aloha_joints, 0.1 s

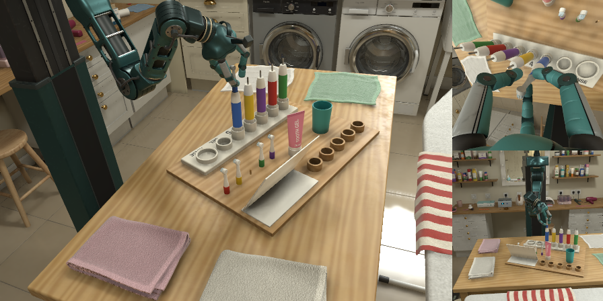R joints 19 25 118 57 -99 150, 519 5 220, 22 33 -92, -65 -66 -39, 20, tips 0 -18 152, 16 9 152, -16 9 152. Torso joints 726. Base. Camera 840 -862 635, -32 75 -58, 94 34 -8
[0.329, 0.440, 2.056, 0.992, -1.734, 2.622, 0.14, 0.000, -0.018, 0.152, 0.016, 0.009, 0.152, -0.016, 0.009, 0.152, 0.726, 0.000, 0.000, 0.000]

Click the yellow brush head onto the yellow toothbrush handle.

[0.329, 0.491, 2.082, 1.004, -1.775, 2.687, 0.22, 0.000, -0.025, 0.152, 0.021, 0.013, 0.152, -0.022, 0.012, 0.153, 0.726, 0.000, 0.000, 0.000]
